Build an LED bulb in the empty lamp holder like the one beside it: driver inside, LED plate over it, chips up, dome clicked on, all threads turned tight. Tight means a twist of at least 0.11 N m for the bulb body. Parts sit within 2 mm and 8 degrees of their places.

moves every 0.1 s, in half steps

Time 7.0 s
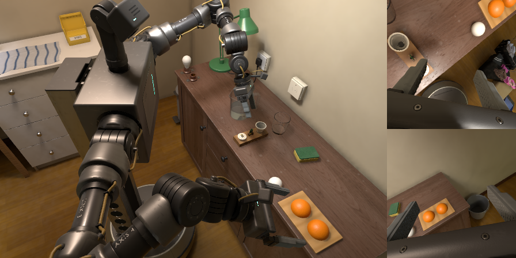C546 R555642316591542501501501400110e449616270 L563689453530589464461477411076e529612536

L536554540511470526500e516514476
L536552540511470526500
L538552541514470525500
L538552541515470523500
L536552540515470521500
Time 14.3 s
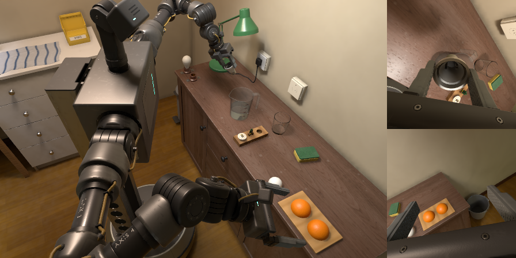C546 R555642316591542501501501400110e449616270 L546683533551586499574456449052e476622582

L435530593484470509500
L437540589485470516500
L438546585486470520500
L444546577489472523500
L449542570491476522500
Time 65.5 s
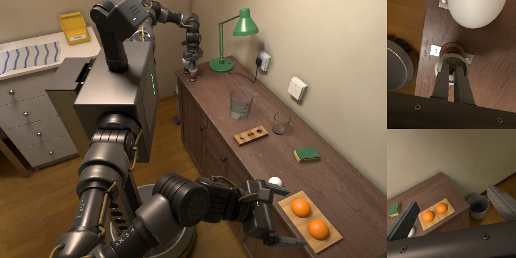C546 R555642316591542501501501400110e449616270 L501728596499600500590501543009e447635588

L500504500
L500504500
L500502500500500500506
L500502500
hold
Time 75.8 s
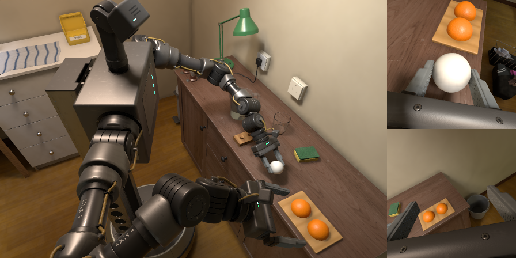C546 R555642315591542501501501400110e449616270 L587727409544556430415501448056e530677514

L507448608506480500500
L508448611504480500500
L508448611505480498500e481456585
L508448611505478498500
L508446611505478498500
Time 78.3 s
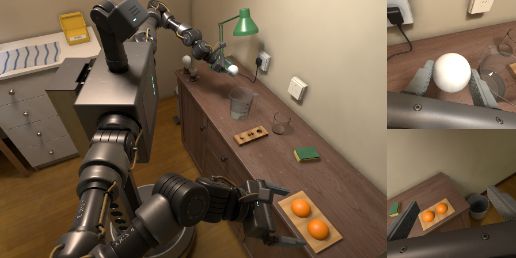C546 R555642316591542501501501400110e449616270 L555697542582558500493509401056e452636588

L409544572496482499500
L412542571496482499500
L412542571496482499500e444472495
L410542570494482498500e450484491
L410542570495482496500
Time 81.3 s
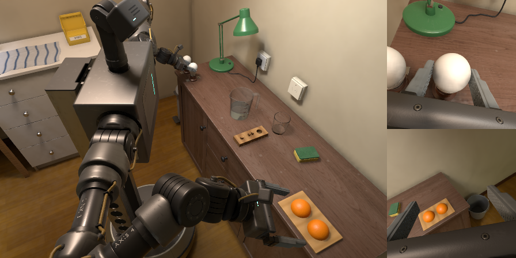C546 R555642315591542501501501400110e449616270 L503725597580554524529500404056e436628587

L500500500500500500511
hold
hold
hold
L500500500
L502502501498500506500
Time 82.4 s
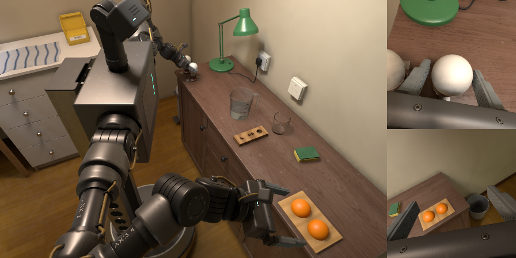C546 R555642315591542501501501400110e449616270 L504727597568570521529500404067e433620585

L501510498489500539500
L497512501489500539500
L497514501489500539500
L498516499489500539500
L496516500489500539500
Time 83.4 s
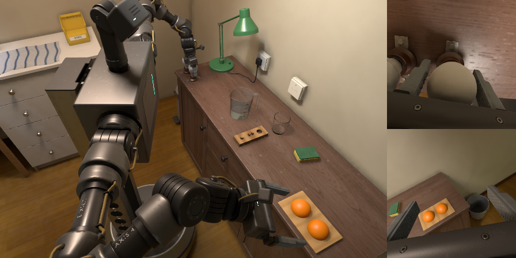C546 R555642316591542501501501400110e449616270 L502735597513599504529500404067e447626587

L492514499493500523500
L494514500496500516500
L496516499499500508500
L498518499
L500518500499500502500
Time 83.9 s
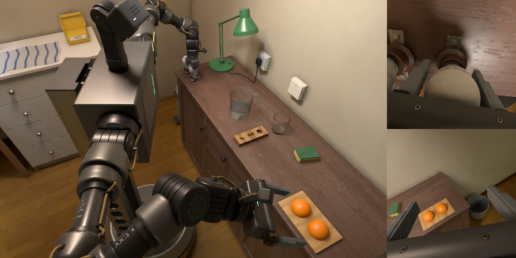C546 R555642315591542501501501400110e449616270 L501738597501600500529500404067e452632588

L500522500
L500530500
L500534500
L500536500
L500536500499500502500
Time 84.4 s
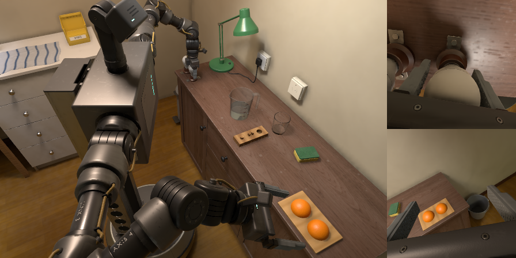C546 R555642314591542502501501400110e449616270 L501739596501600501529500404067e453633588

hold
hold
L500520500
L500502500
L500484500
L502466501
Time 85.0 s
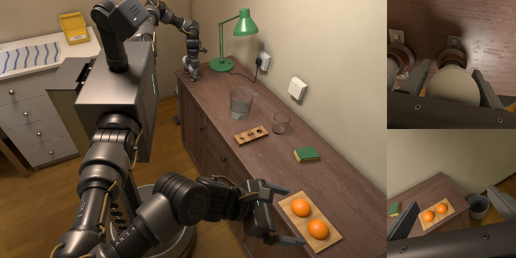C546 R556642316591542501501500400110e449616270 L501737597500600500529500404067e452632588

L500458500
L497464497
L498480499
hold
hold
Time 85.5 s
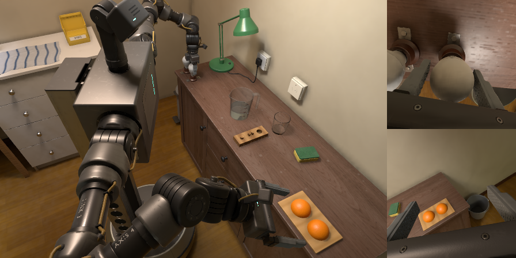C546 R555642316591542501501501400110e449616270 L501731597500600500529500404067e450629587

L502502501500500500497
hold
L501498498500500500496
hold
L500502500500500500497
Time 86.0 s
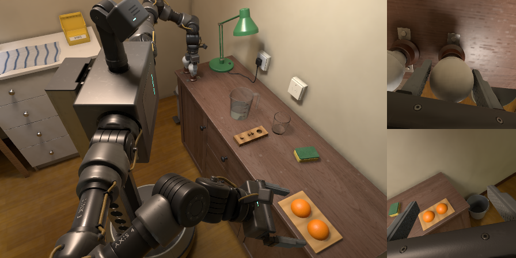C546 R555642315591542501501501400110e449616270 L501731596500600500529500404063e450629587

hold
L500500500500500500497
hold
L499498502500500500497
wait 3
L499496502
L499494502
hold
hold
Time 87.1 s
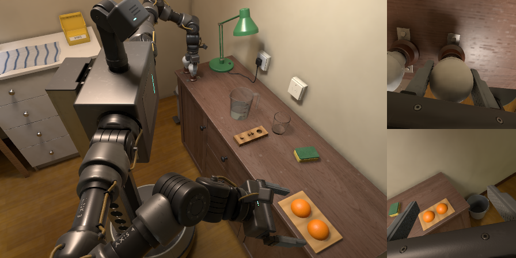C546 R555642316591542501501501400110e449616270 L501731596500600500529500404056e450629587

L500494500500500500514
hold
hold
hold
L500496500
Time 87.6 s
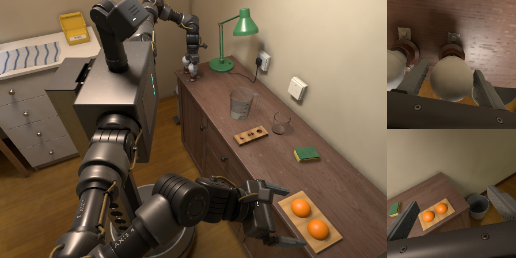C546 R555642315591542501501501400110e449616270 L501730596500600500529500404070e450629587

L500478500
L500456500501500498500
L496432499501500496500e471468497
L490422498504500491504e455454493
L482434497506500479500e428438487
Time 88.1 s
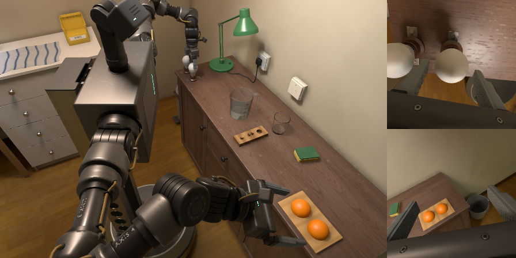C546 R555642316591542501501501400110e449616270 L501721596502600501529500404070e445622587

L471460493508500469506e412430478
L468476489510500465500
L466480489510500463503
L468480489511500461500
L468480489509500461503
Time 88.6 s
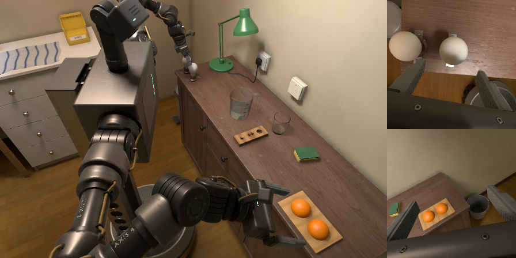C546 R555642315591542501501501400110e449616270 L493711594531594510529501404081e422608580

L468478489510500463500
L468480489510500465500
L473482492508500469500
L477486493506500474504
L484488496505500481500
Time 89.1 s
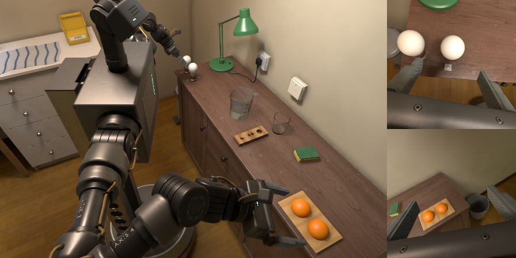C546 R555642315591542501501501400110e449616270 L486706592556581517529500404088e400609570

L488492497505500487500
L494496498503500493500
hold
hold
hold
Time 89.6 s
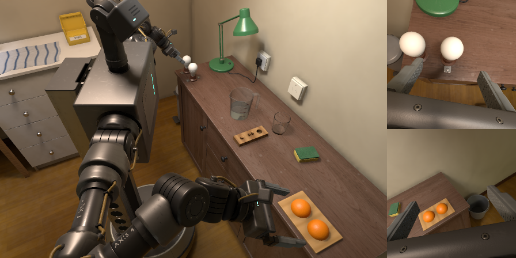C546 R555642315591542501501501400110e449616270 L484705591561577519530500404088e395611568

hold
hold
hold
hold
hold
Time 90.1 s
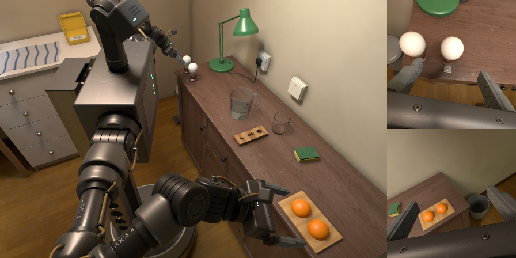C546 R555642315591542501501501400110e449616270 L484705591561577519530500404088e395611568

hold
hold
hold
hold
hold
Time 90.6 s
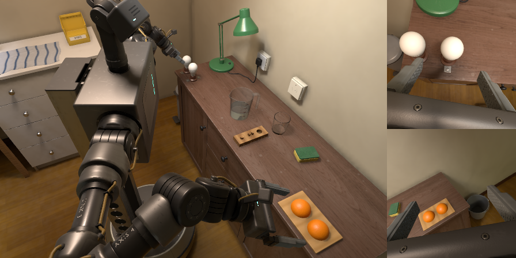C546 R555642315591542501501501400110e449616270 L484705591561577519530500404088e395611568

done
